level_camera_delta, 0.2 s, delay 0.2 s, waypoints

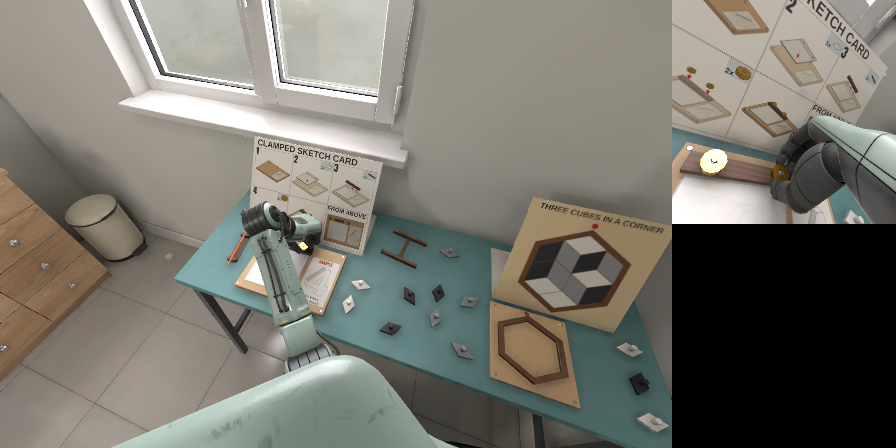R -101 702 540, -1 100 0, 67 0 74, 20, tips 20 38 148, 30 79 149, 8 74 149, -13 52 67. Base. Head 68 48. Camera 1500, 0 74 67, 100 0 0

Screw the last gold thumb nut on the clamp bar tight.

R502499502499511500501t501500500i501501500m500501500r500499501 B500500500
